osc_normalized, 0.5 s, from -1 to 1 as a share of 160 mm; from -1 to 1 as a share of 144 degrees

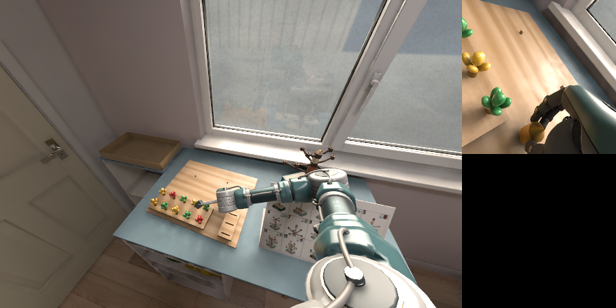R 504 -214 945, 0 -1 -100, 93 -36 0, 23, tips 15 27 124, 23 65 125, 6 64 125, -10 40 62, -21 40 56. Base. Head -30 40. Camera 127 -47 1615, 66 -38 -64, -50 -87 0

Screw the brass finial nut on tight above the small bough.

[-0.060, -0.300, 0.542, 0.000, -0.001, -0.072, 0.85, 0.007, 0.042, -0.013, 0.000, -0.018, -0.001, 0.001, -0.023, -0.007, 0.001, 0.003, -0.023, -0.006, 0.003, -0.016, 0.000, 0.000, 0.000, 0.000, 0.000]
